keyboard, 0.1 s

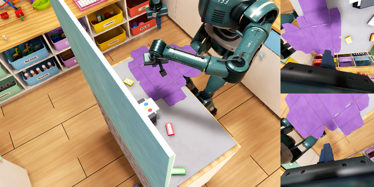R 51 885 1003, 12 99 -5, -99 12 -10, 0. L 14 864 708, -7 92 38, -99 -3 -11, 0. Base. Camera 1859, -5 85 53, 100 6 0

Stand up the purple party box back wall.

R> d2 f13 w2 i1 e9 l2 L> a1 f14 w8 i1 e8 j5
